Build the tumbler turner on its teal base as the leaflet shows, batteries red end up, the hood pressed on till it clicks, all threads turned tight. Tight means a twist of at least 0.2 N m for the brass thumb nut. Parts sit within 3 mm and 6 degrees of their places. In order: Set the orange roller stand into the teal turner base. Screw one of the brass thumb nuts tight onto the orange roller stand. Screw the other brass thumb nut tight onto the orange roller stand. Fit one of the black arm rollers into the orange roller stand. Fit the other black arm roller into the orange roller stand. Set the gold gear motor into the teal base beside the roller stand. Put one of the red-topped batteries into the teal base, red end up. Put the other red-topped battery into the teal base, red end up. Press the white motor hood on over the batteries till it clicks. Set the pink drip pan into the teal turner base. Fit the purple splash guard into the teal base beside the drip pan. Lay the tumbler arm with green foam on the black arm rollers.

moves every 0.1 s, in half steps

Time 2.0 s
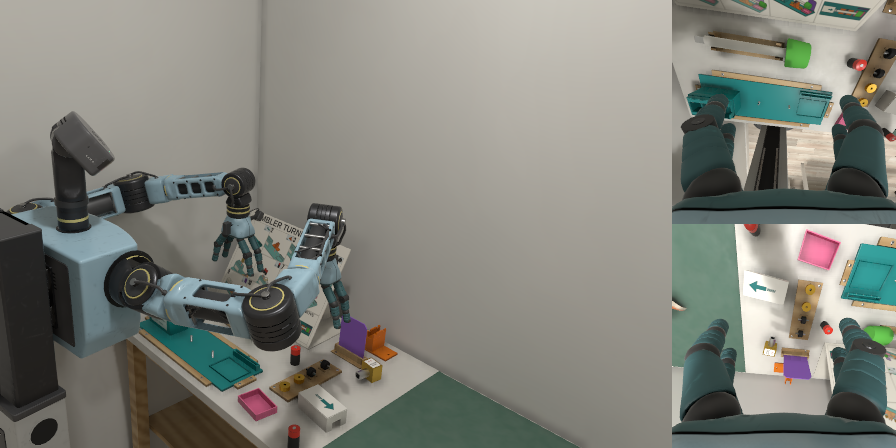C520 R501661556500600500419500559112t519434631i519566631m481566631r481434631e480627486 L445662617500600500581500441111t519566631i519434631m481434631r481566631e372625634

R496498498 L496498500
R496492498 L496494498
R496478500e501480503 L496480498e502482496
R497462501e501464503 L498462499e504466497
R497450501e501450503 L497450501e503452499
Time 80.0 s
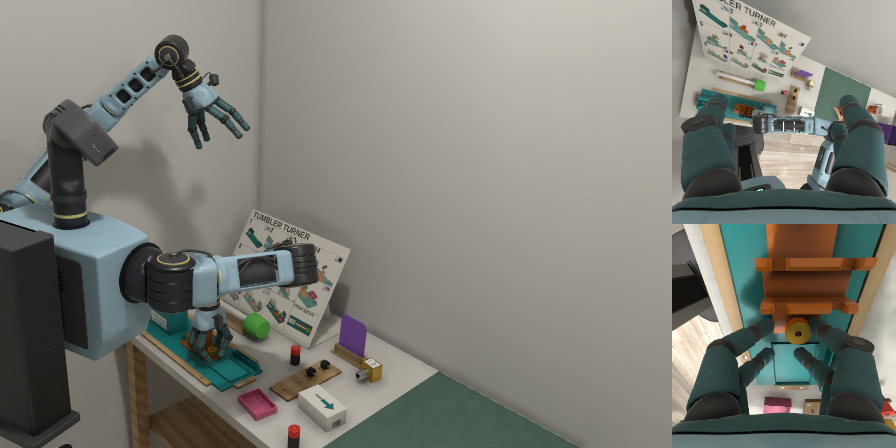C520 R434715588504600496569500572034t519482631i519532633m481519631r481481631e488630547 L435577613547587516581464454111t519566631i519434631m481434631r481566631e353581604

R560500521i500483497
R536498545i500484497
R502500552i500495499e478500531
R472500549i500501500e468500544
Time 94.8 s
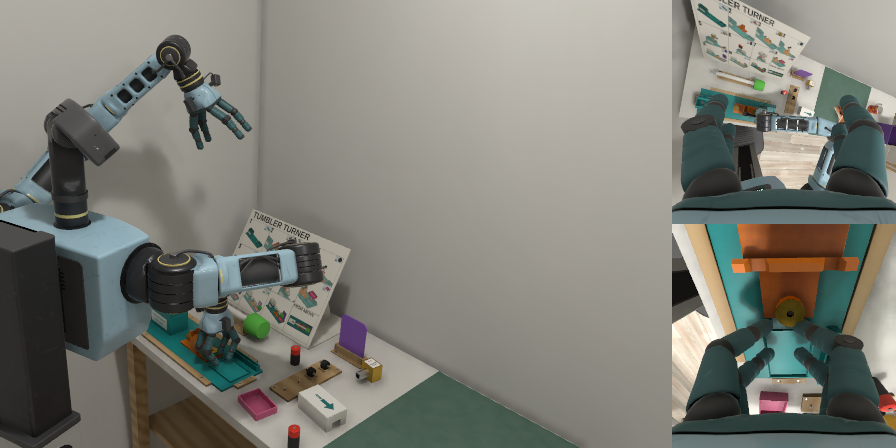C520 R438715586505600495570500572018t518481631i519516630m481520631r481481631e489628545 L436577612547587516581465453111t519566631i519434631m481434631r481566631e353581604

R505498509
R505498509i500492496
R507498511i500496498
R507496511i500499499
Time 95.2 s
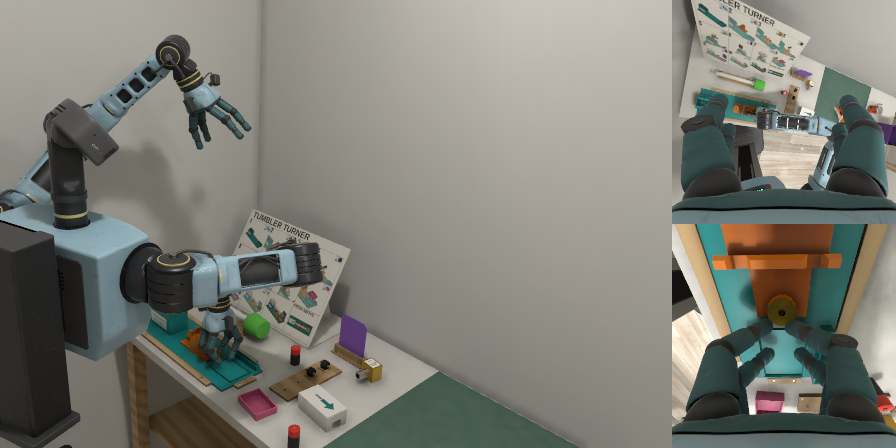C520 R439715588505600495569500572011t518481631i519508627m481520631r481481631e489628545 L435577612547587516581464453111t519566631i519434631m481434631r481566631e353581604

R506498512i500502501
R503498512i500505502
R499500514i500509503
R496500515i500509503
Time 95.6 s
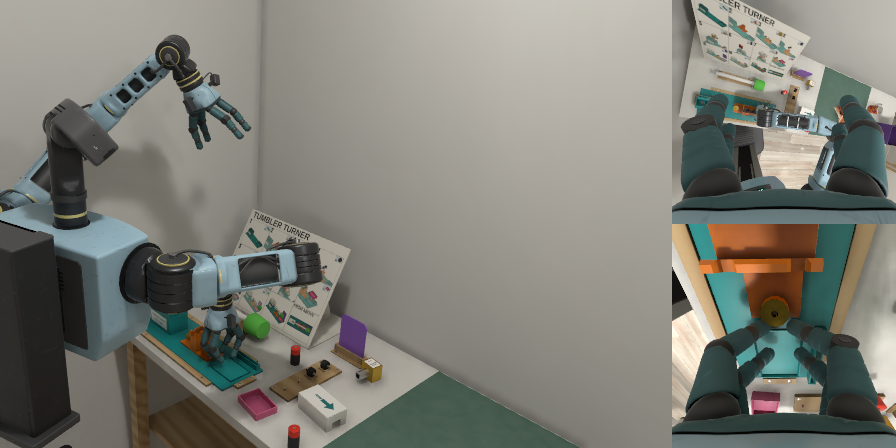C520 R440715590505600495569500572017t518479631i519512629m481520631r481481631e488628546 L435576612547587516581464453111t519566631i519434631m481434631r481566631e353581604

R493500515t501503499i500507502
R491498515
R487498517t502506499
R484498518
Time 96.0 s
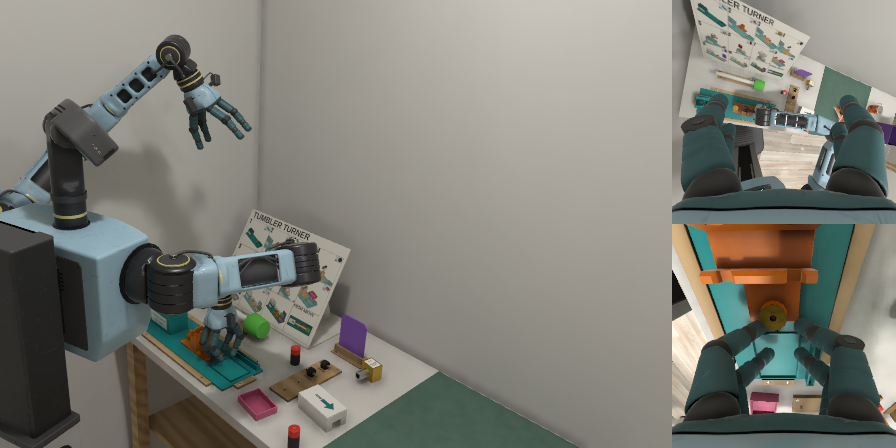C520 R440715591505600495569501573027t518475632i519518631m481520631r481481631e487628547 L436576612547587516581465453111t519566631i519434631m481434631r481566631e353581604

R485500519t502510498
R487500520t502512497
R489500517t501514496
R491500515t501516496
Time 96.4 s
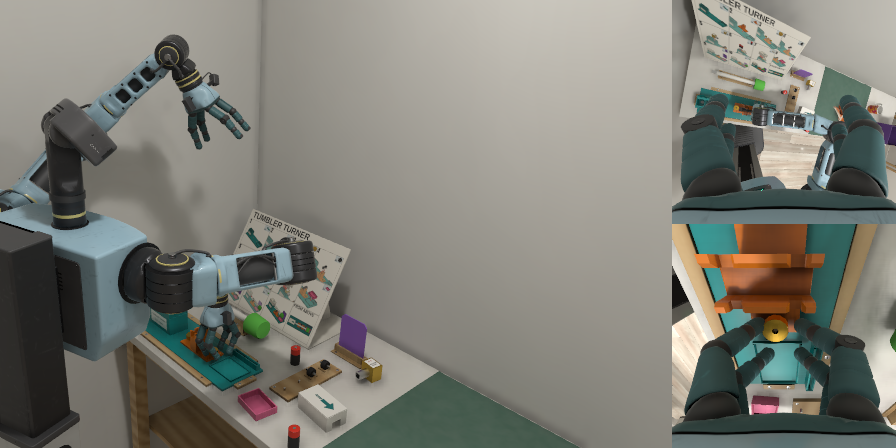C520 R437715593505600495568501573028t520474632i519518631m481520631r481481631e486629550 L435576612547587516581464454111t519566631i519434631m481434631r481566631e353581604

R491500511t500516496
R489498507t500515496
R489498501
R489498494
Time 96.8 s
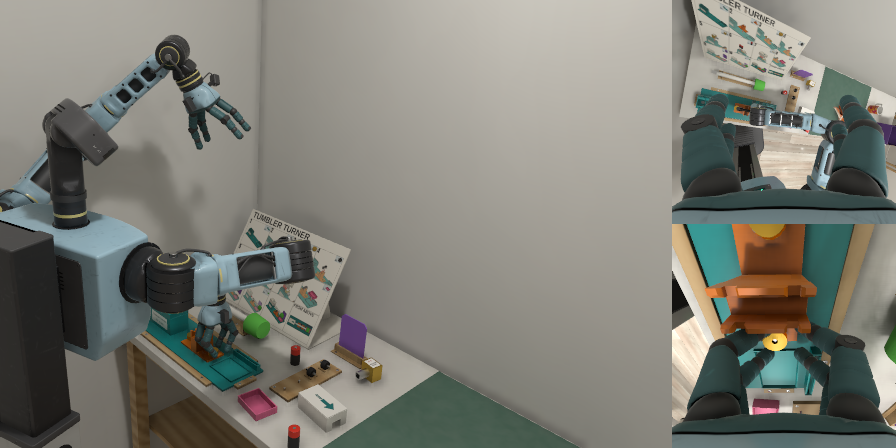C520 R435715595505600495569500572014t520488629i519518631m481520631r481481631e484629551 L435577613547587516581464454111t519566631i519434631m481434631r481566631e353581604

R489500489t499503499e495494506
R490500487t499499500
R487498487t499496501
R489498489t498494502
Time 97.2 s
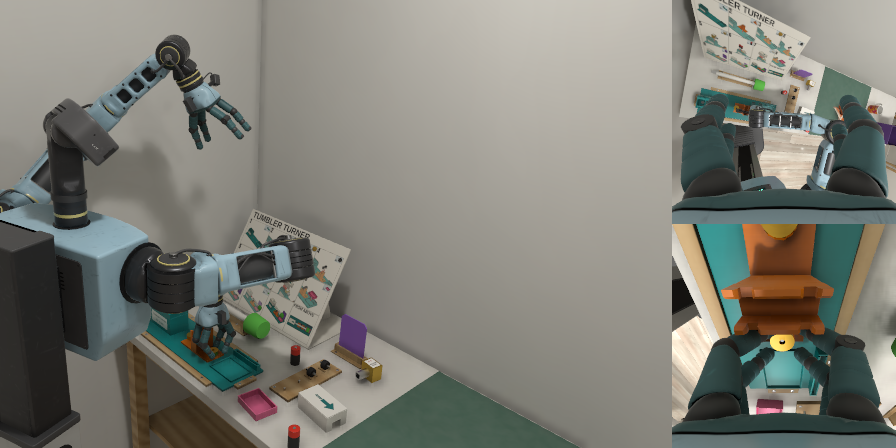C520 R433715594505600495569500572013t519489628i519518631m481520631r481481631e484628552 L435577612547587516581464453111t519566631i519434631m481434631r481566631e353581604

R489498489t499493502
R489500489t500494502
R490500487
R494498485
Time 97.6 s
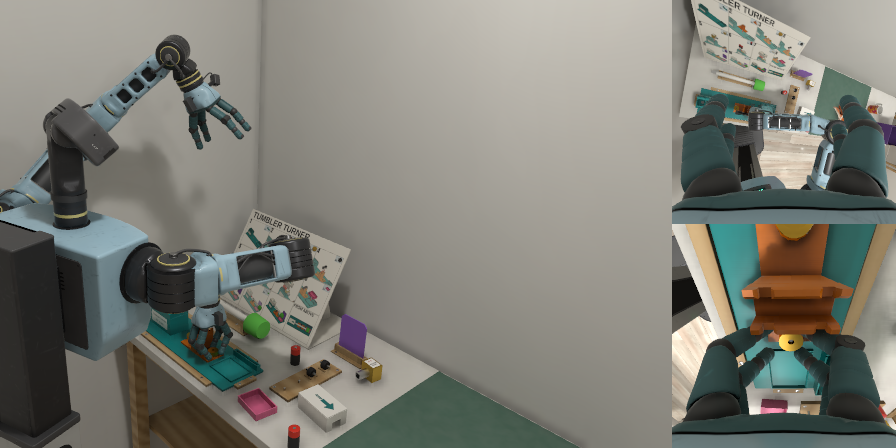C520 R432715592505600495569500572020t519482631i519518631m481520631r481481631e484629552 L435577612547587516581464453111t519566631i519434631m481434631r481566631e353581604

R499498484t500499500
R502498484
R505500484
R509500482
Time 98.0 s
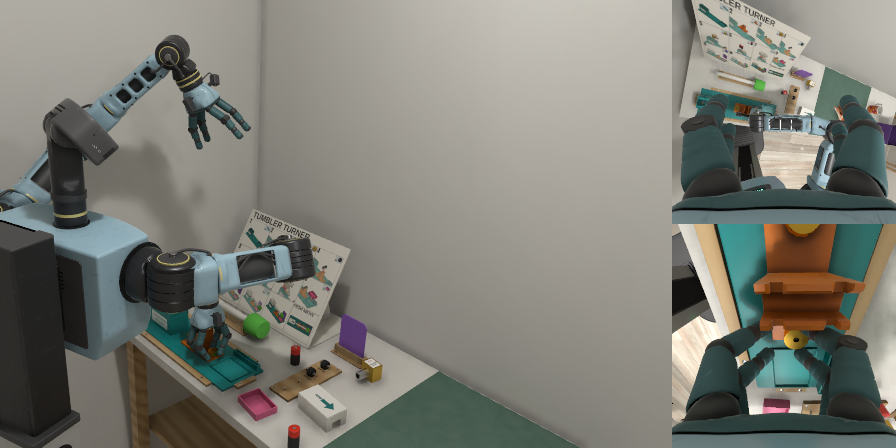C520 R431715591505600496569500572025t519481631i519522632m481520631r481481631e485628551 L435577613547587516581464454111t519566631i519434631m481434631r481566631e353581604

R513500480i500496499
R516500479i500493499
R516502479i500490498
R513502480i500487498
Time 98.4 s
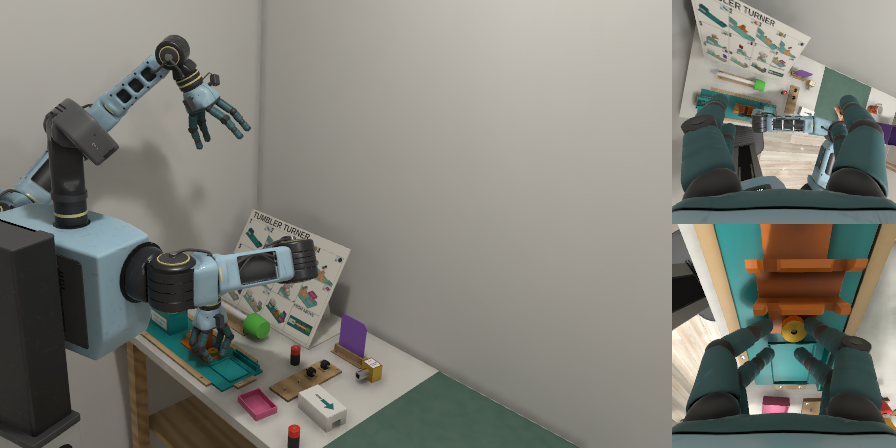C520 R433715589505600496569500572030t519481631i519528633m481520631r481481631e486628549 L435577613547587516581464454111t519566631i519434631m481434631r481566631e353581604

R510502480i500485497
R511500483i500483496
R512500484i500481495
R513500487i500479495
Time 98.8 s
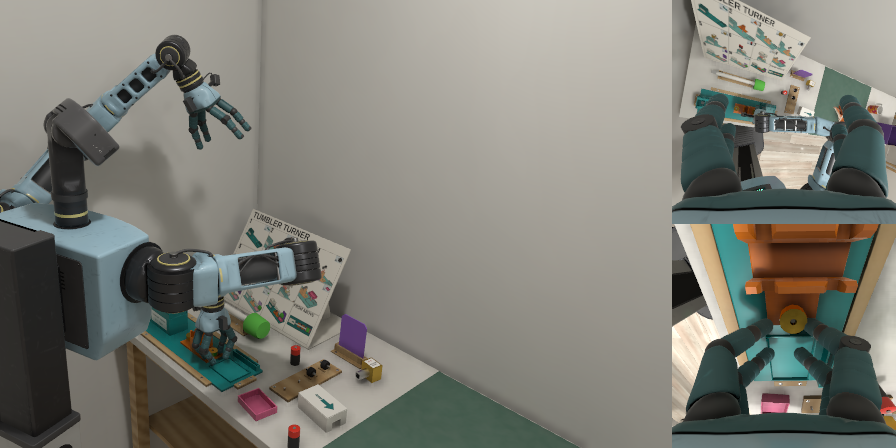C520 R436715587505600496569500572028t519481631i519526632m481520631r481481631e488628547 L435577613547587516581464453111t519566631i519434631m481434631r481566631e353581604

R509500495i500480495
R507498501i500483495
R505498506i500485495
R507498508
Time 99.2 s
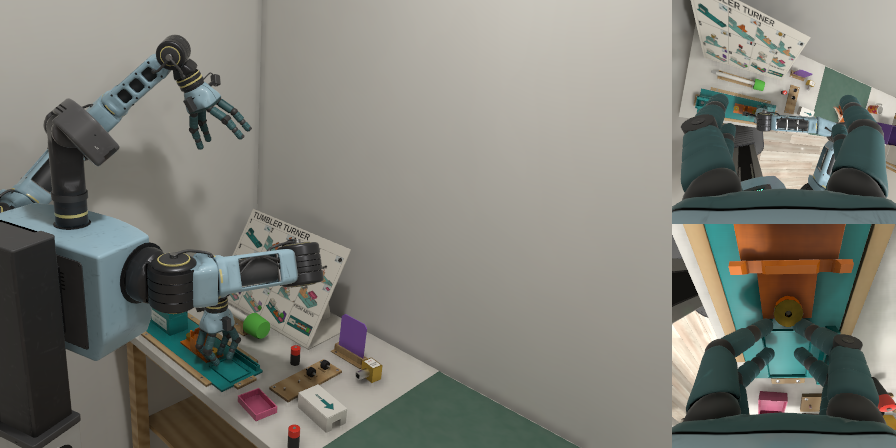C520 R438715587505600495569500572018t519481631i519516631m481520631r481481631e489628545 L436577612547587516581464453111t519566631i519434631m481434631r481566631e353581604

R507498508i500490496
R507498508
R505498509i500496497
R507498511i500499499
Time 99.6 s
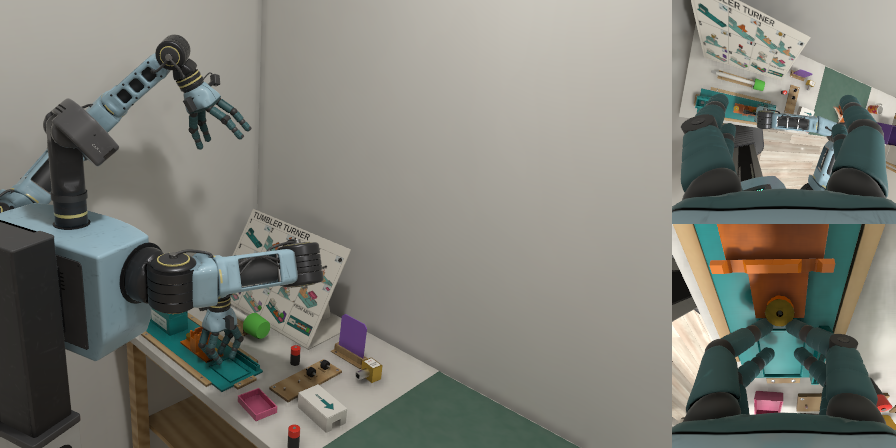C520 R440715588505600495569500572011t519481631i519509628m481520631r481481631e489628545 L435576612547587516581464453111t519566631i519434631m481434631r481566631e353581604

R503498512i500502500
R500498513i500507502
R496500515t500501500i500509503
R493500515t500502500i500508503
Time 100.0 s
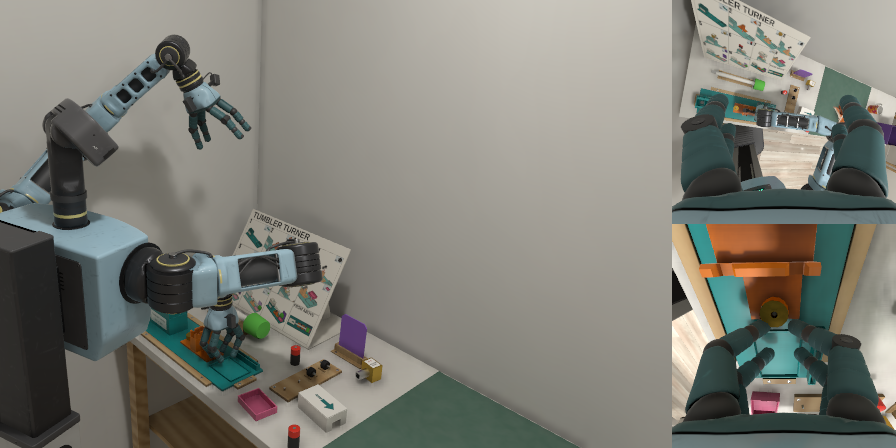C520 R440715590505600495569500572017t518479631i519512628m481520631r481481631e488628546 L435576612547587516581464453111t519566631i519434631m481434631r481566631e353581604

R491500515i500506502
R488498516t501505499
R487500517t502506498
R484500521t502507498
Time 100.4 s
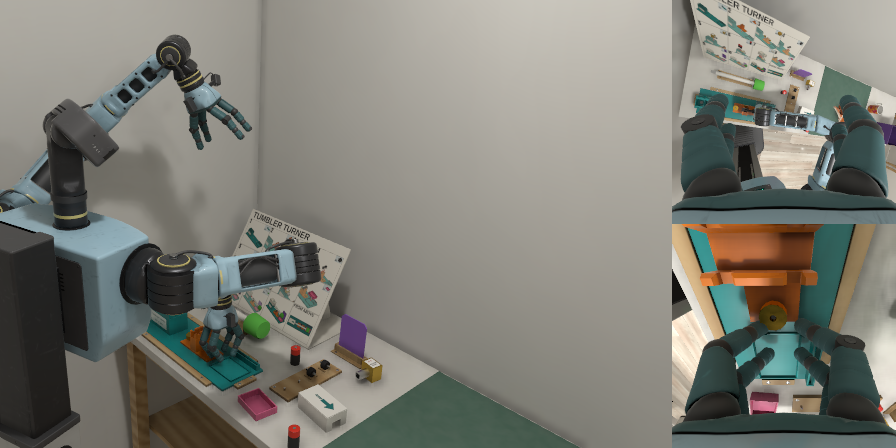C520 R440715591505600494569501573026t517477632i519519631m481520631r481481631e487628547 L436576612547587516581465453111t519566631i519434631m481434631r481566631e353581604

R481500521t502508498
R480498522t502510498
R480498522t503512497
R499500502500500500500t504513497
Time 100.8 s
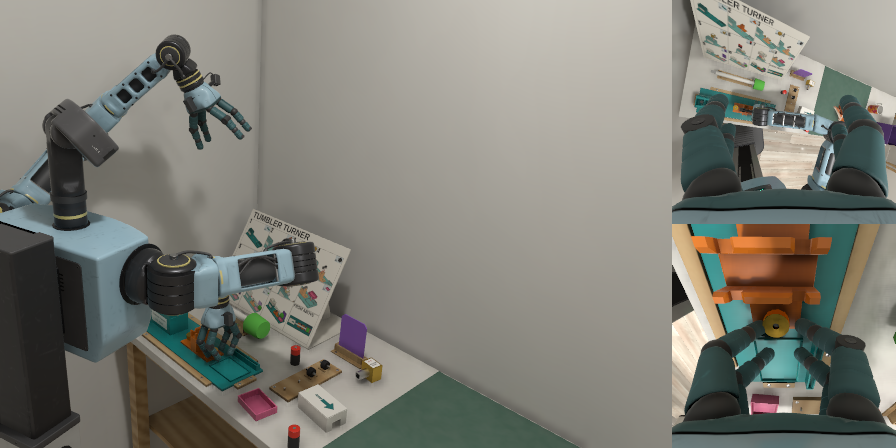C520 R437715593505600495568501573028t517474632i519519631m481520631r481481631e486629550 L436576612547587516581465453111t519566631i519434631m481434631r481566631e353581604

Rt503515496
Rt502515496
Rt501515496
Rt500515496
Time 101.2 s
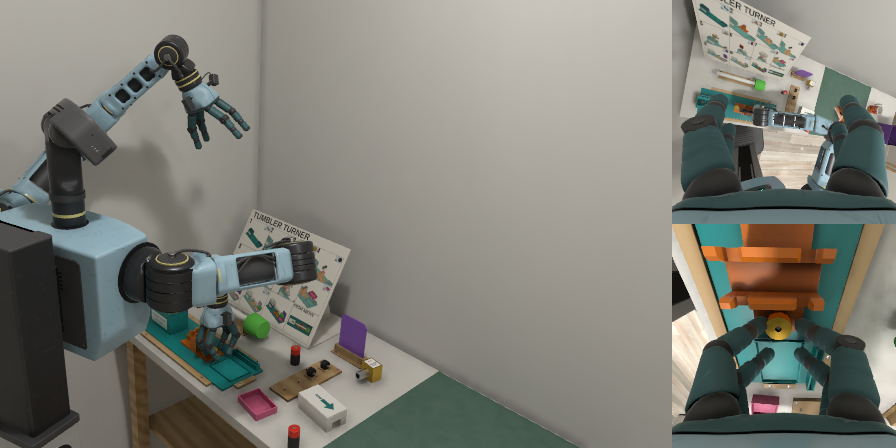C520 R437715592505600494567501574026t521477632i519519631m481520631r481481631e486629549 L435576613547587516581464454111t519566631i519434631m481434631r481566631e353581604

Rt499516495
R506500499t498510496i500506500m500505500r500495500
R497500490t498509496
R492500484501500498500i500505500r500495500
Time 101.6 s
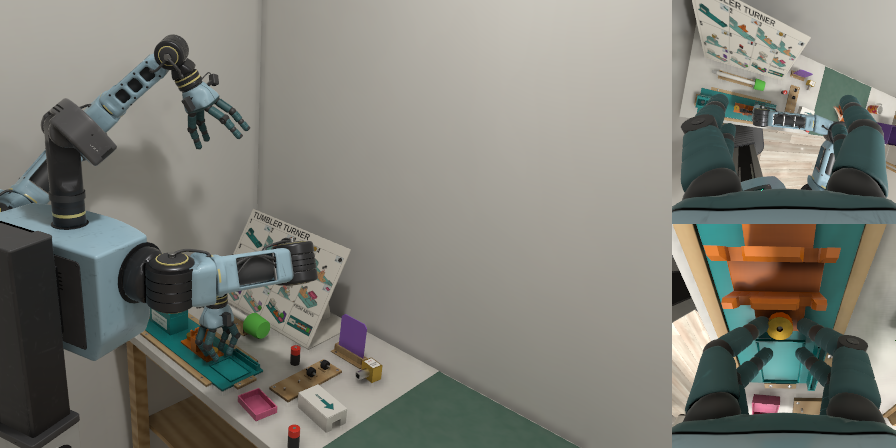C520 R437715592505600494567501574027t520479631i519522631m481522631r481478631e486629549 L435576613547587516581464454111t519566631i519434631m481434631r481566631e353581604

R492500484500492497500t499507497
R497498490500484497500t499504498
R500498497497478498500t499501499
R500498500497476498500t498498500
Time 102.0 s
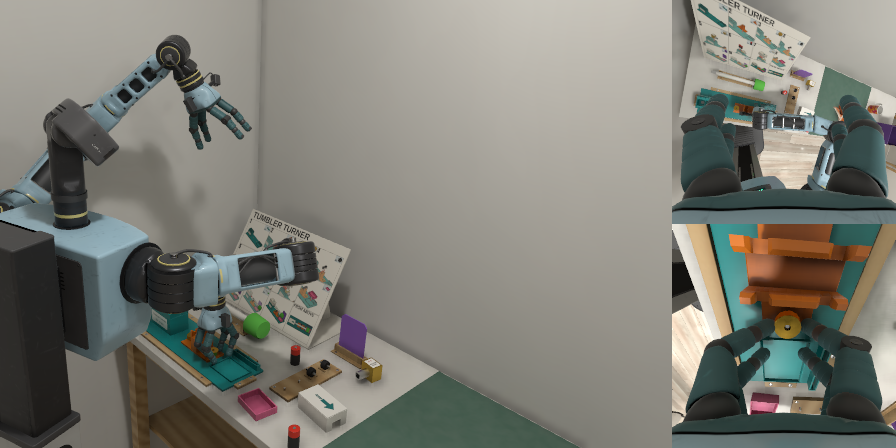C520 R436715590506600494562501578024t519484628i519525631m481524631r481475631e486629549 L435577612547587516581464453111t519566631i519434631m481434631r481566631e353581604

R502500501497474498500t498497501
R500500503500474497500t499496502
R499500502500474497500t500494502
R499498502500476497500t501494502
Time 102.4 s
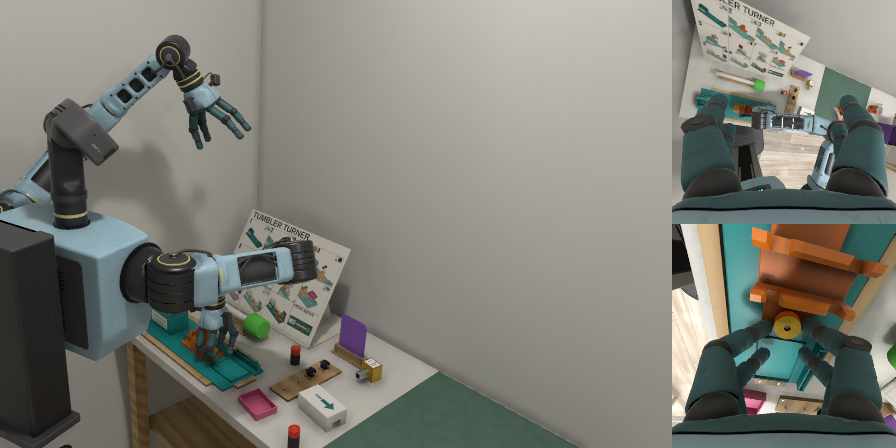C520 R437716590509599494550501587029t518480630i519525631m481524631r481475631e486629550 L435577612547587516581464453111t519566631i519434631m481434631r481566631e353581604

hold
hold
Ri500499500
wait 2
R500498503
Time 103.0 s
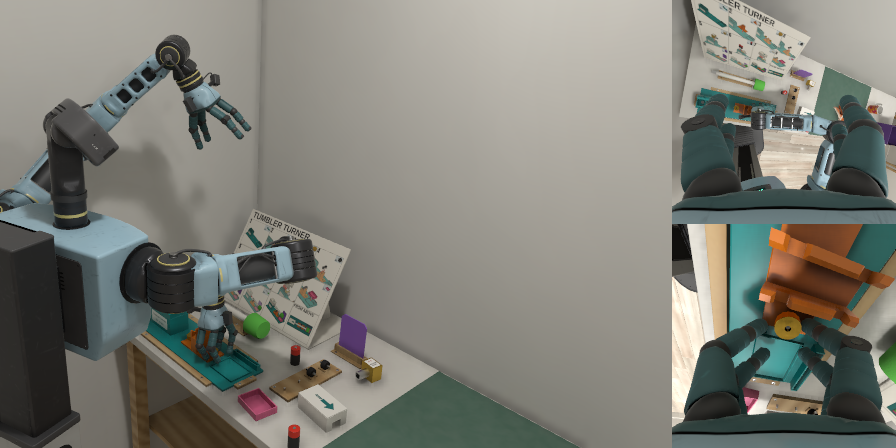C520 R437715591510599494544501590033t519476631i519525631m481524631r481475631e485628550 L435577612547587516581464453111t519566631i519434631m481434631r481566631e353581604

R504498505502502501500t500505500i500494500m500494500r500506500
Ri500489500m500490500r500510500
Rt500505500i500493500m500493500r500510500
Rt500505500i500501500m500495500r500505500
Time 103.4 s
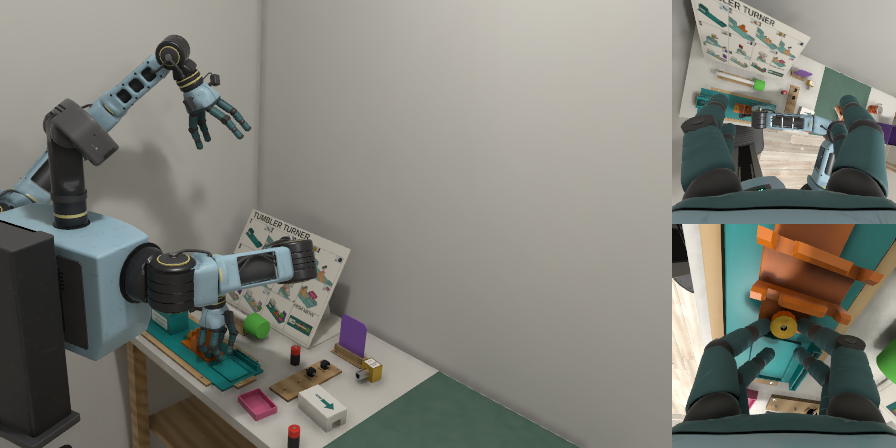C520 R437715591509599495545501589024t519479631i519520631m481519631r481481631e485628550 L435577612547587516581464453111t519566631i519434631m481434631r481566631e353581604

Rt500507498i500490497m500492497r500508497
Rt500520491i500470485m500473486r500526486
R499500502t500530482i500454469m500460471r500539471
Rt500533480i500452463m500462469r500537469
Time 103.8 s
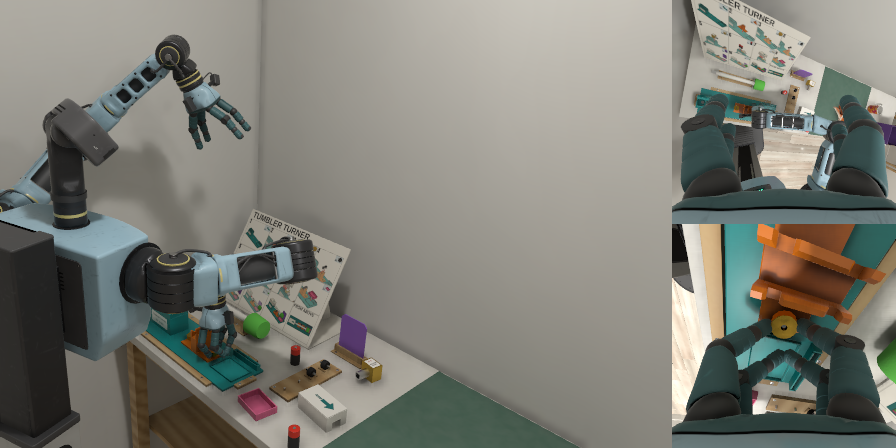C520 R438715591509599495545501589020t518482630i519518631m481505626r481495626e485629550 L435577612547587516581464453111t519566631i519434631m481434631r481566631e353581604

R497498500500502500500t500530483i500454468m500469477r500530477e496496505
R496496499500514500500t500532481i500453463m500467472r500533473e496494505
R494496498500526500500
R492496497500536500500r500533472
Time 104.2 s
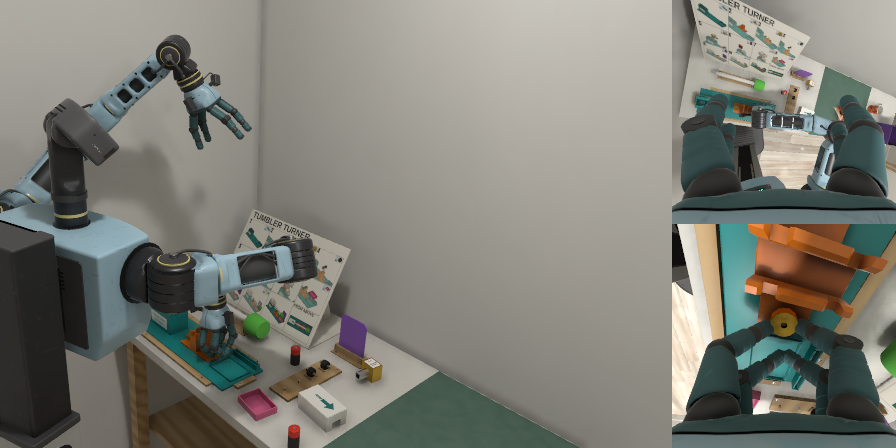C520 R438715591509599494550501587017t518484630i519517631m481505626r481495626e485628550 L436577612547587516581465453111t519566631i519434631m481434631r481566631e353581604

R491498495500542500500
R491498495500544500500
R490496497502544501500
R490496497502544501500
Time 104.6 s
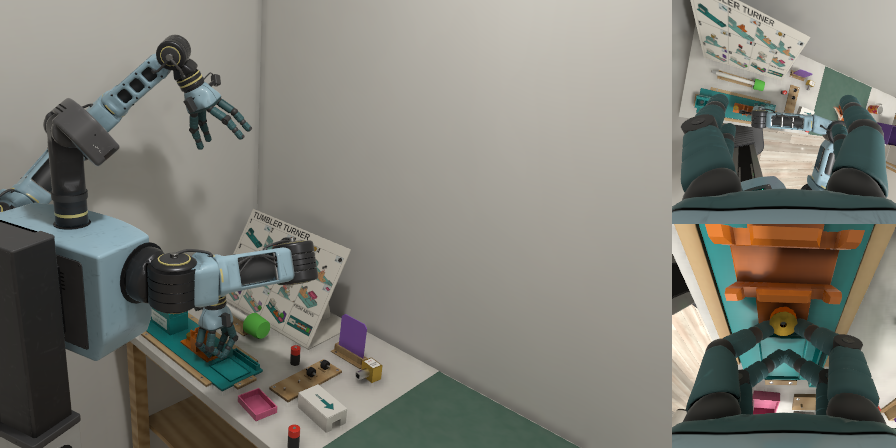C520 R437716590508599492566500575016t517484630i519516630m481505626r481495626e486629550 L436577612547587516581465453111t519566631i519434631m481434631r481566631e353581604

R488496499500546500500
R490496500500546500500
R489496501500544500500
R490496503502532501500
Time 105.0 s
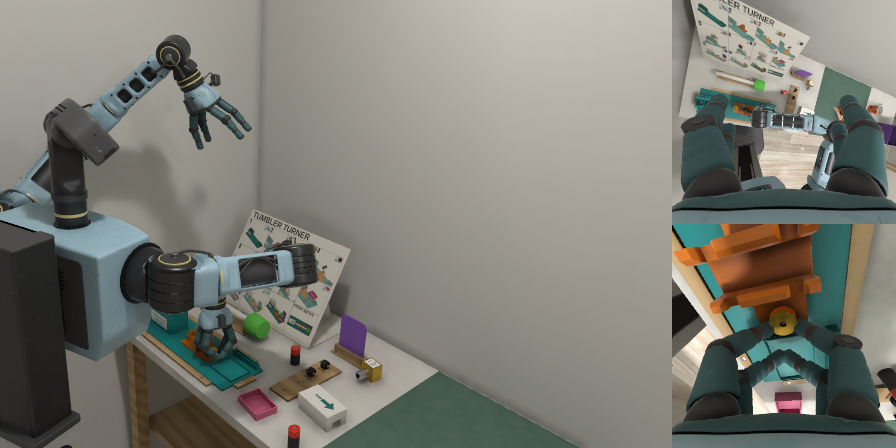C520 R436716589506599491582500557016t516484630i519516630m481505626r481495626e486630549 L436577612547587516581465453111t519566631i519434631m481434631r481566631e353581604

hold
hold
hold
hold
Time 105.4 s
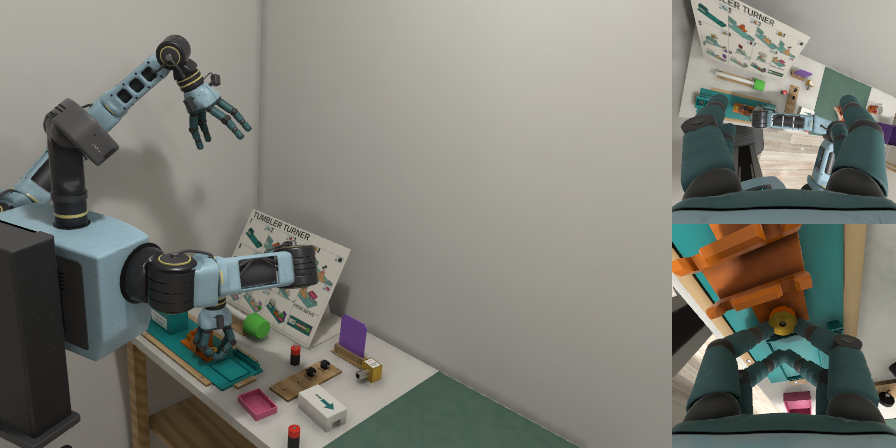C520 R436716589505599490587500549016t516484630i519516630m481505626r481495626e486631549 L436577612547587516581465453111t519566631i519434631m481434631r481566631e353581604

R495496506500490500500t502526486i499461473m500472479r500528479e494494508
R497496508500476500500t501511496i499483493m500488494r500512494e498488506
R498496509500466500500t500499500i500501500m500501500r500499500
R498496509502462501500t500497500i500503500m500503500r500497500
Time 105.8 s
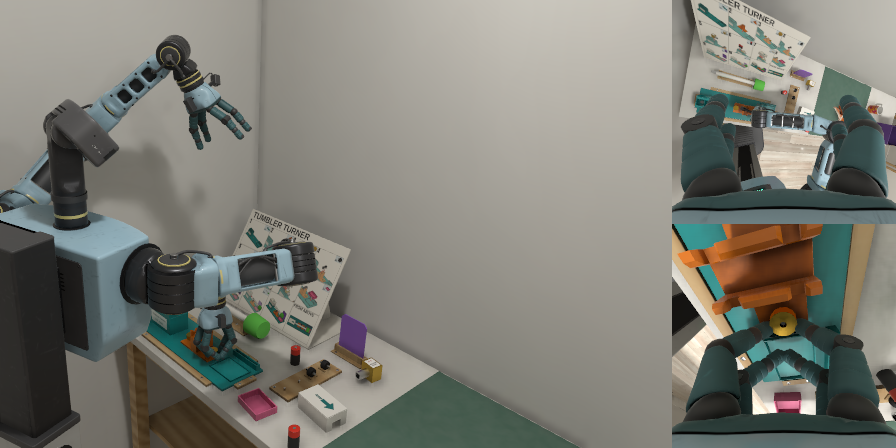C520 R436715590506599491580501560020t516482630i519518631m481506627r481494627e486629550 L435577612547587516581464454111t519566631i519434631m481434631r481566631e353581604

R499498507502466501500t500496500i500504500m500504500r500496500
R499498504501474498500t501493500i500506500m500512502r500488502
R500498500501484498500t501493501i500506500m500514503r500486503
Rt502494501i500504500m500513503r500487503
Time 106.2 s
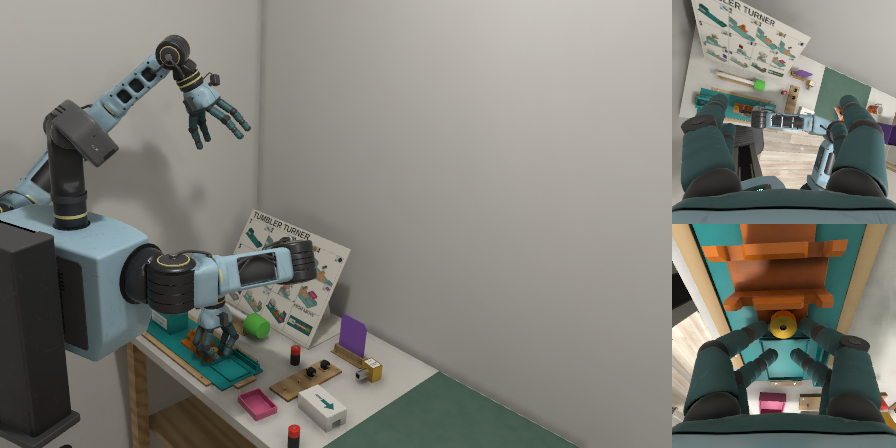C520 R436715591508599492571500571033t517474631i519524631m481517629r481483629e485629550 L435577613547587516581464454111t519566631i519434631m481434631r481566631e353581603

Rt502500501m500509502r500491502
hold
Rm500503501r500497501
hold
R500486500
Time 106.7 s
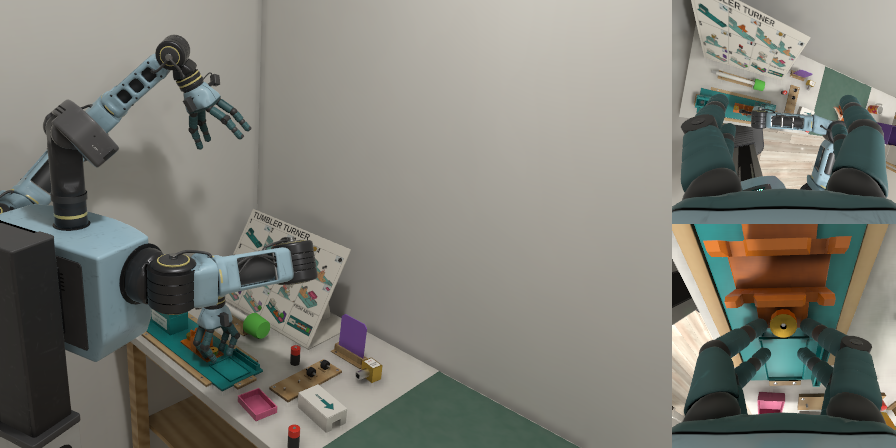C520 R437715590508599493570500571033t519475631i519525631m481524631r481476631e486629550 L435577612547587516581464453111t519566631i519434631m481434631r481566631e353581603

R501462498
R522442494i500499500
R559436485500498503500
R598448478e552468414
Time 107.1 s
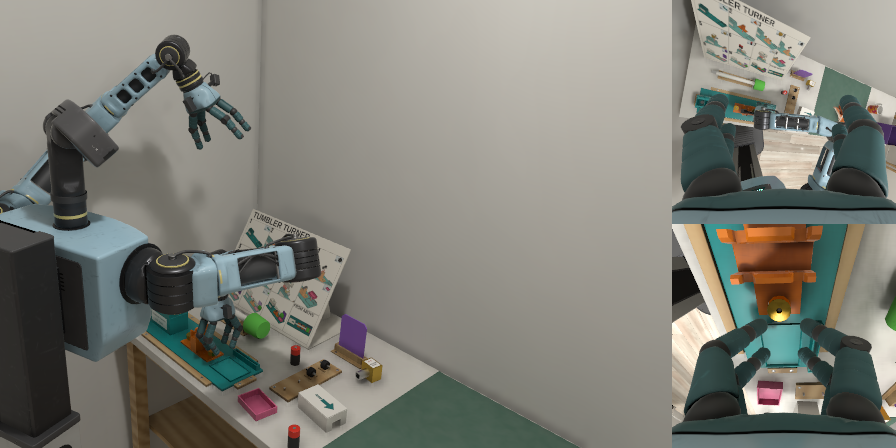C520 R440708590507599493570500571033t519475631i519524631m481524631r481476631e489625546 L435577613547587516581464453111t519566631i519434631m481434631r481566631e353581603

R625468470504496505500e555476393
R637486467504496505500
R643498466505494504500
R643506466505494504500
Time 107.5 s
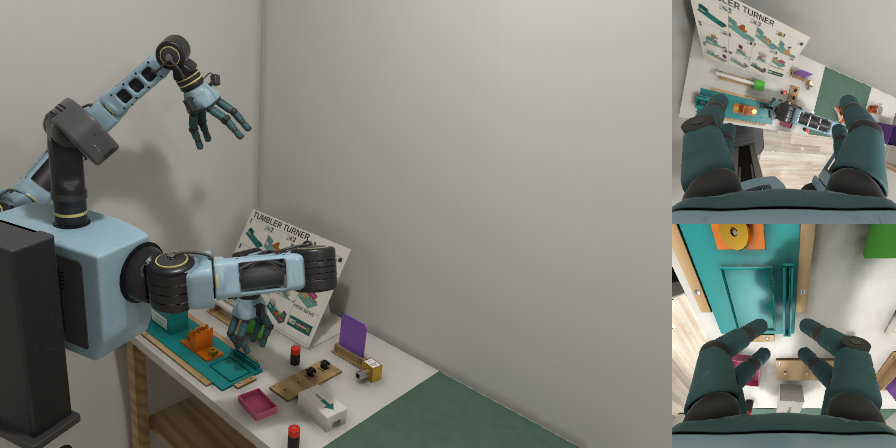C520 R462704585504600495568501573032t519475631i519524631m481524631r481476631e497622527 L436577612547587516581465453111t519566631i519434631m481434631r481566631e353580604

R643508466505494504500
R643510466505496504500
R640510467503496502500
R630508469503496502500
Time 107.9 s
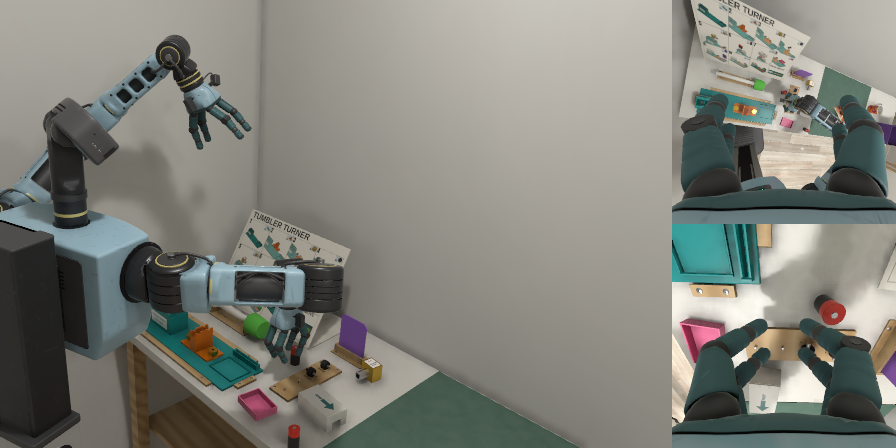C520 R485706580501600498566501575032t519475631i519524631m481524631r481476631e500624511 L435577612547587516581464453111t519566631i519434631m481434631r481566631e353580604

R612506473503496502500
R583504481
R550502488
R525500494
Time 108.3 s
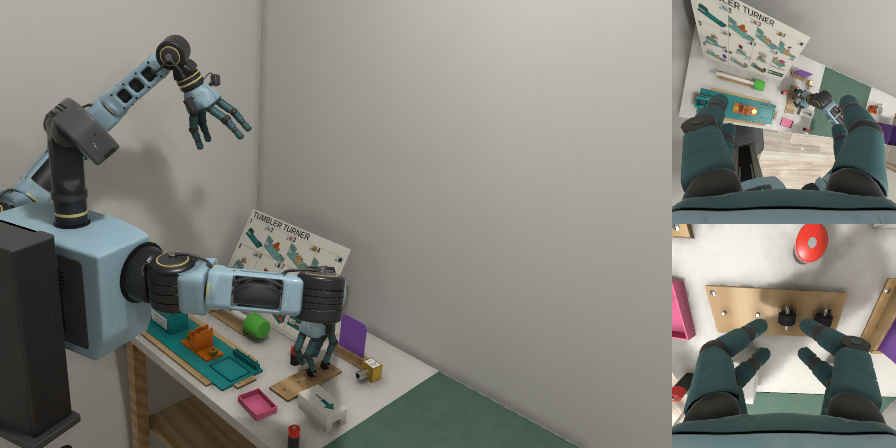C520 R501707576499600500565501576032t519475631i519524631m481524631r481476631e500625505 L436577612547587516581464453111t519566631i519434631m481434631r481566631e353581604

hold
hold
hold
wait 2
R497512498501508498500
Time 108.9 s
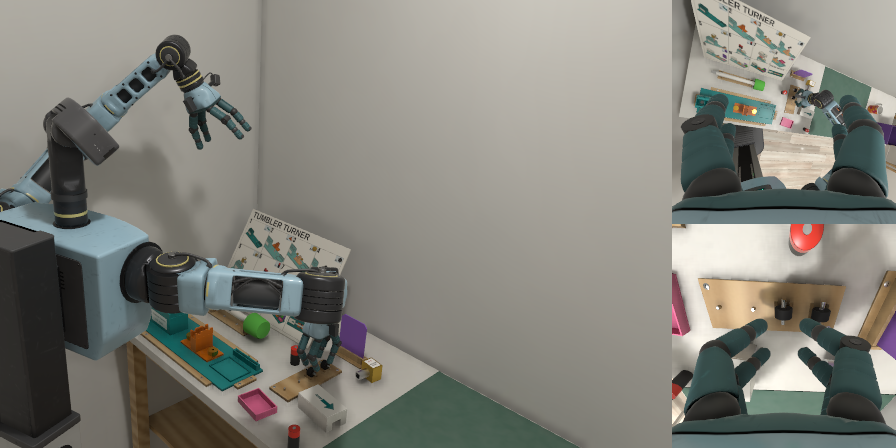C520 R503707576500600500565501576032t519475631i519524631m481524631r481476631e500625504 L435577612547587516581465453111t519566631i519434631m481434631r481566631e353580604

R495526496501514498500e501500508
R496544495e502502514
R497550498500508500500
R497542498
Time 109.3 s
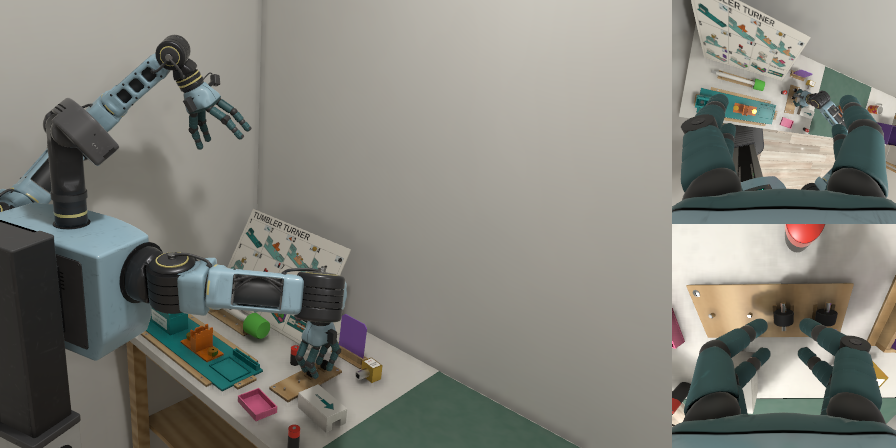C520 R502713576500600500569500572032t519475631i519524631m481524631r481476631e500626506 L435577612547587516581464454111t519566631i519434631m481434631r481566631e353581604

R498528499
hold
hold
hold
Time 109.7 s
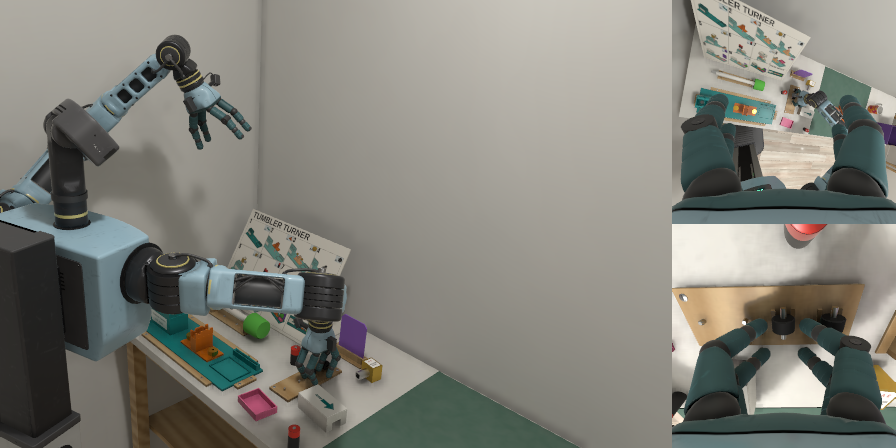C520 R502717576500600500570500572032t519475631i519524631m481524631r481476631e500627508 L435577612547587516581464453111t519566631i519434631m481434631r481566631e353581604

Rt500506500i500494500m500495500r500505500
Rt500502500i500498500m500498500r500502500
Rt500505498i500492498m500492498r500508498
Rt500505500i500495500m500496500r500504500
